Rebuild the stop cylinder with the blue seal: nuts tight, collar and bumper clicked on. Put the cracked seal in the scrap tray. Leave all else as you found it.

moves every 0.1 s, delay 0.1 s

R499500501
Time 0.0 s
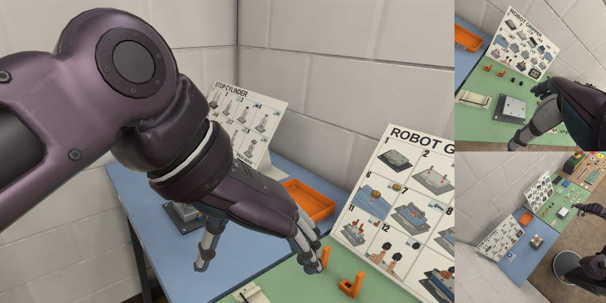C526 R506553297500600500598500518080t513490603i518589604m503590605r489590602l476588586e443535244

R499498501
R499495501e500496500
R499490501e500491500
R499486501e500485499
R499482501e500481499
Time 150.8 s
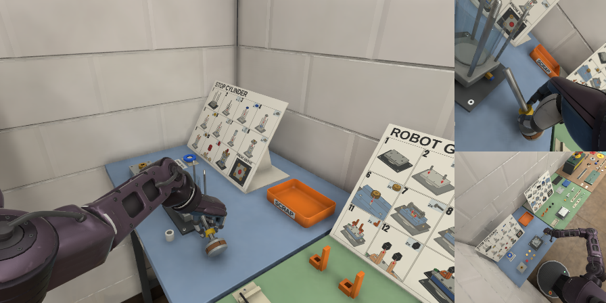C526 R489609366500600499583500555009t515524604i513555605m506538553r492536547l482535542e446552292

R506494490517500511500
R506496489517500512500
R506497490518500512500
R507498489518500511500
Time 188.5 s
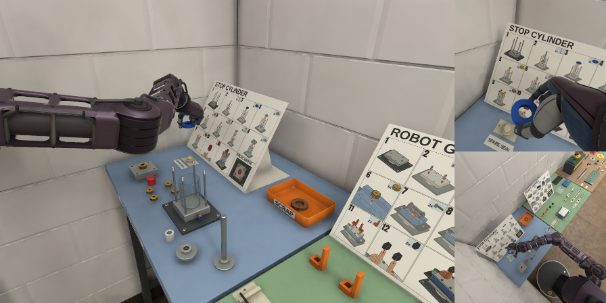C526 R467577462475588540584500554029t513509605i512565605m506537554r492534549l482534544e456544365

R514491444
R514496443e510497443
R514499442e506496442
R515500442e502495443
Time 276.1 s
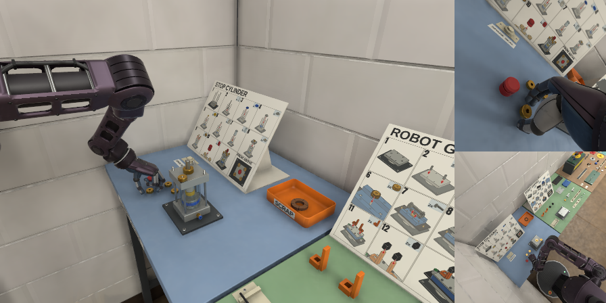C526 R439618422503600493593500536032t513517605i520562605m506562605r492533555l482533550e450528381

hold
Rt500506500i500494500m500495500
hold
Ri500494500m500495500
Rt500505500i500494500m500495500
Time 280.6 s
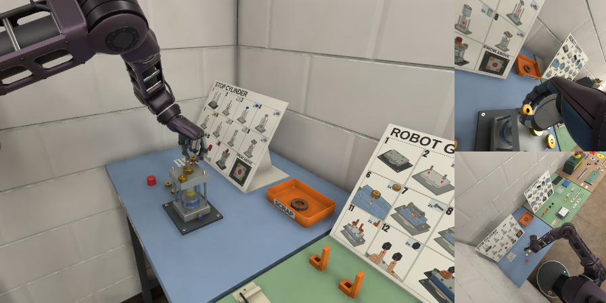C526 R476583408499600491599500488014t512526604i520552605m505553605r492535547l482535543e456499360

R500499500
R500500500
R498501500
R498502500i498493498m501496499r499501499
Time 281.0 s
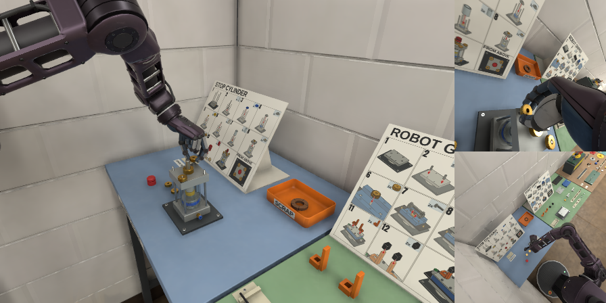C526 R477583408499600491599500488014t512526604i520552605m505552605r492535547l482535543e456499360

hold
R499501500
hold
hold
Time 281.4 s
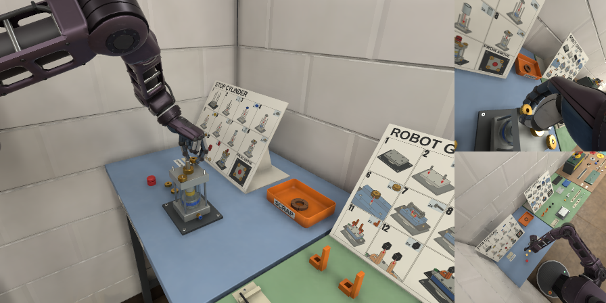C526 R476583408499600491599500488014t513526604i520552606m506553605r491536547l482535542e456499360

hold
R499501500t501506498i499496499m500498499
Rt501500500i500499500m500499500
R499502500t500498500i500502500m500502500
R499501501t499496500i500504500m500505500
R498501507t499494500i500508500m500508500r500500501l500500501
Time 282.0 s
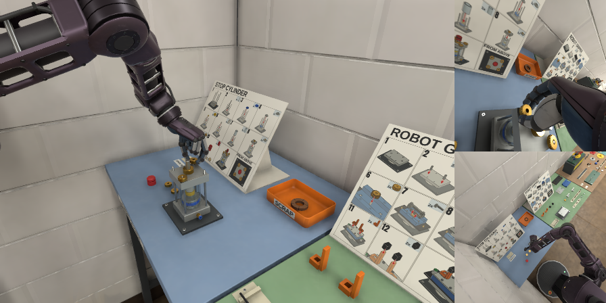C526 R477584408499600491599500488017t513524605i520553606m506554605r491536547l482535542e457500360

R497501513t499494500m500506500r500498505l501498503
R490501515t500497500m500503500r500499504l500499503
R484500511i500501500r500499506l501498505
R484499498r500499504l500499503
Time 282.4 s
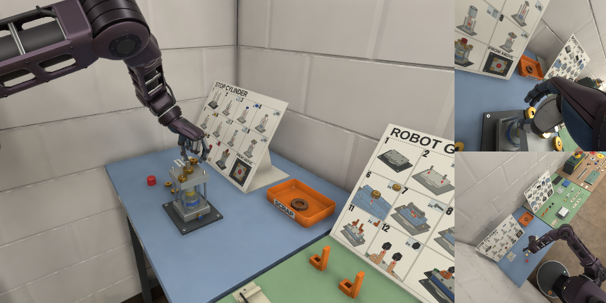C526 R476585412499600491599500488030t512518605i520561606m506561605r491535550l482534545e456501363

R489498484r500499504l500500502e500491491
R492498475m498492499r500500502l500500501
R496497473m497487498l500500501
R511498479i498494499m497485497r500500501
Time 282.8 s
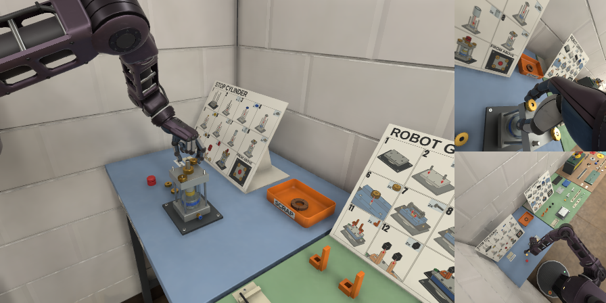C526 R472584409500600492599499489037t512518605i522565606m507570607r491534555l482534548e456499361

R527499490i496488498m499494498l500500501
R528501505m500501500
R517502516i500499500m501503501l501500501
R504501522m501503501
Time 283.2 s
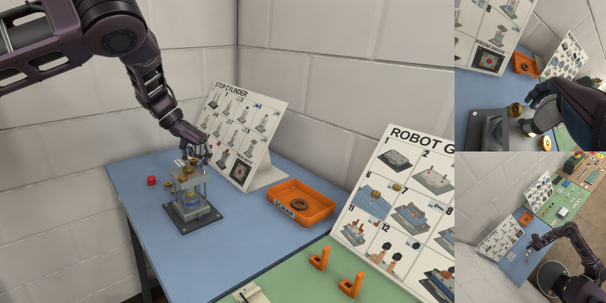C526 R480584404499600491599500488027t512518605i519559605m504557604r491534556l482533549e458500356

R498500523t506503500i501502501
R483500521t512507500i500501500m500501500e493500520
R470501515t512510500e492494516
R472500498t504505500e495492505
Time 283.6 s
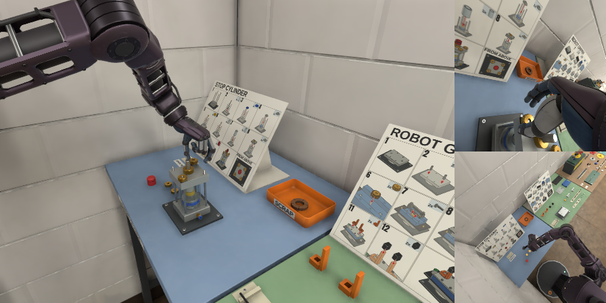C526 R479584412499600491599500489032t511515605i520560606m505560605r491534556l482533550e456502363

R483498483t499500500
R492497474
R496497471m497489498
R511498478m498486497
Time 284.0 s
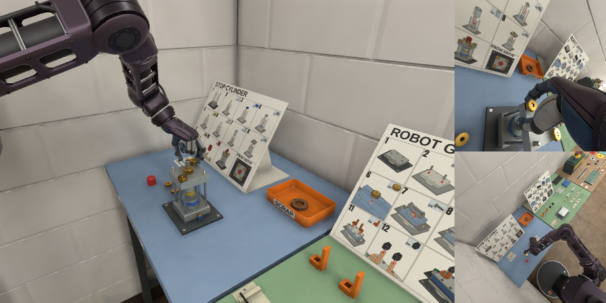C526 R472584410500600492599499489035t514519604i522564606m507571607r491534556l482533550e456499362

R527499489i497489499m499494499
R528501505m500500501
R516502517i500499500m500502501
R504502523
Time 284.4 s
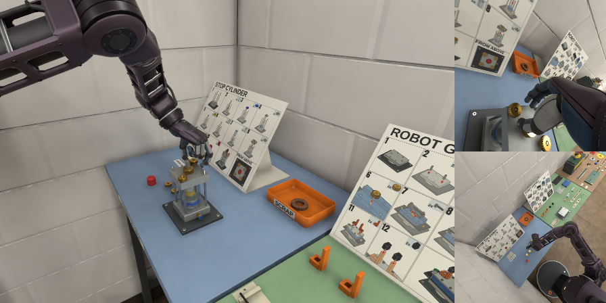C526 R480584404499600491599500488027t513519604i520559605m505558605r491534556l482533550e458500356

R497501523e494502520
R483500521t512505501e493500520
R470500515t513509501e492496517
R472500499t505505500
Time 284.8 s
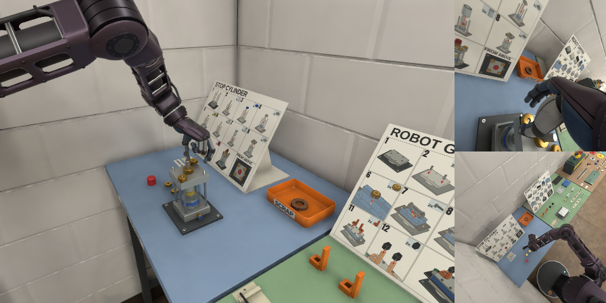C526 R479584412499600491599500489032t510515605i520560605m505560605r491534556l482533550e456501363

R483498483t500501500
R491497474t498499500
R496498471m498489498
R512498478m498486497
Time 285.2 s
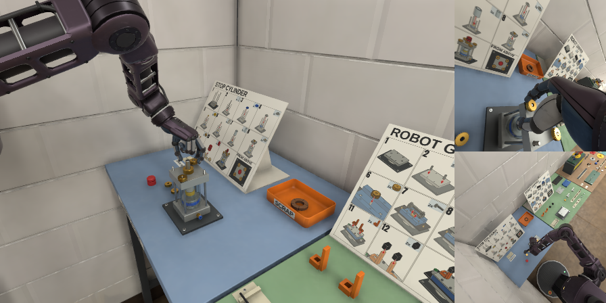C526 R472584409500600492599499489035t514519605i522564606m506571607r491534556l482533550e456499362

R527499489t499500500i496489499
R527500505i498493499m500499500
R516502517i500499500m501502501e499506511
R505502522e496505518
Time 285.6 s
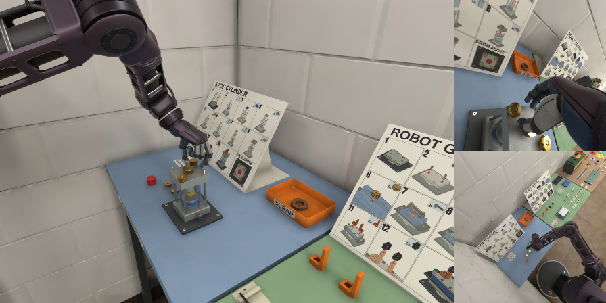C526 R480584404499600491599500488027t513519605i520559605m505557604r491534556l482533550e458500356

R498501523m500502500
R483501521t512505500
R470501515t514509500
R472500499t505505499
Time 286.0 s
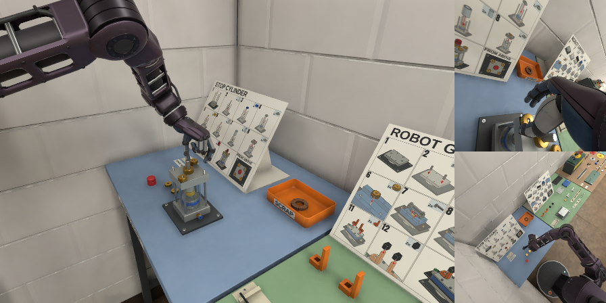C526 R479584412499600491599500489032t510515605i520560605m505560605r491534556l482533550e456501363

R483497484t500501500
R492497474t498499500m499495499e503490483
R497497471m498489498e503491482
R512498478t499499500m498485497
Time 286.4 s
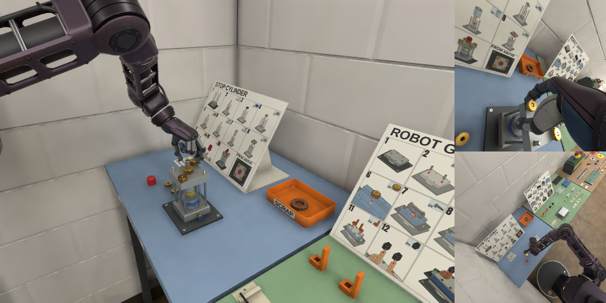C526 R472584410500600492599500489035t514519604i522563606m507571607r491534556l482533550e456499362

R527499489i496490499m499493499
R527500505t499500500i498493499m500500501
R516502515i499499500
R504501514i500501500
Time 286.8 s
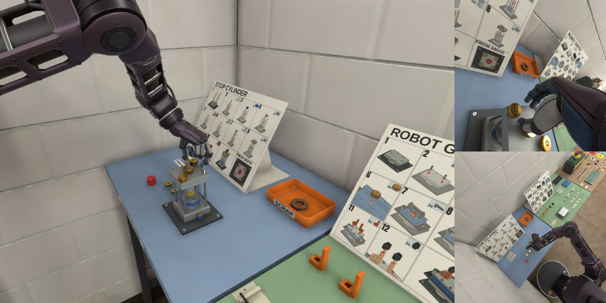C526 R480584404499600491599500488027t513519604i520559605m505557605r491534556l482533550e457499357

Rm500501500
Rt510503501
Rt512504501
Rt514505501
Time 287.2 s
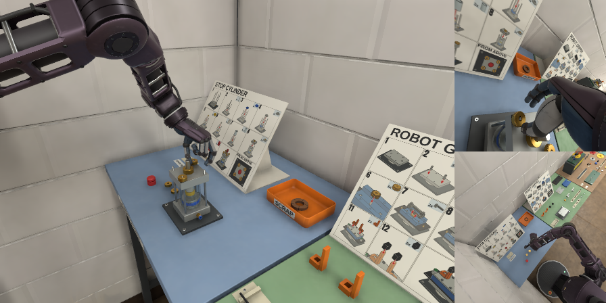C526 R481584407499600491599500489031t504516604i520560605m505560605r491534556l482533550e457500359

Rt515506501
Rt516507500
Rt516509499
R502500507t515511499
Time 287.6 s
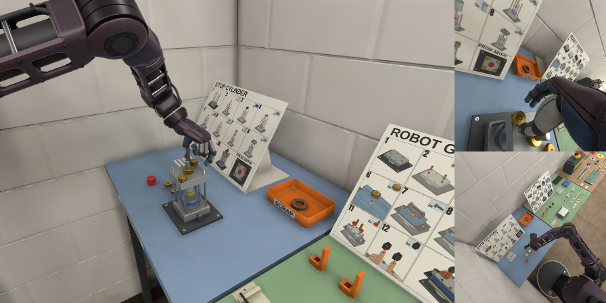C526 R480584407499600491599500489034t508513605i520560605m505560605r491534556l482533550e457500359

R503501515t513514498
R495502518t509516498
R477502516t503513498e492498518
R466500506t493499500
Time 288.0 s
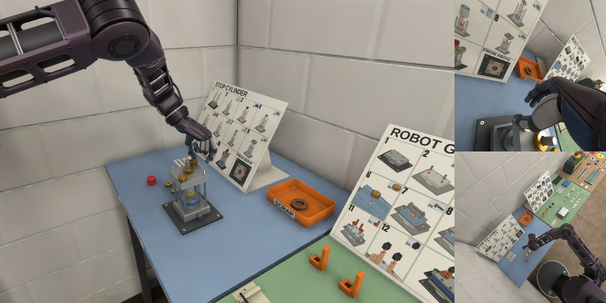C526 R480585411499600491599500489025t523522604i520560605m505560605r491534556l482533550e456502362

R473497492t490494501
R487497480t491493501
R494498472t495495501m498491498
R502498474t498498500m497485497
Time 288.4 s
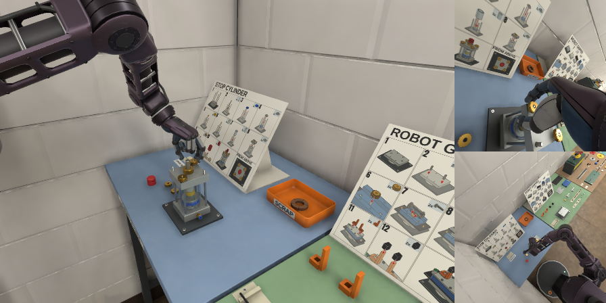C526 R472584411500600491599499489033t515521604i520561605m508572607r491534556l482533550e455499363

R518498481i497492499m498486496
R528499496i498489499m500497499e504503492
R524501511i500497500m500502501
R512502520
